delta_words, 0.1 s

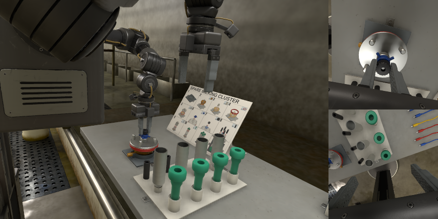R 83 80 532, 0 100 0, 44 0 -90, 110. L -59 348 830, 1 100 0, 82 0 57, 26. Base. Camera 460, 2 29 96, 100 -7 0

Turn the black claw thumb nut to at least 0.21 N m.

R right 0 L right 0 cw 30 close 5 B500500500
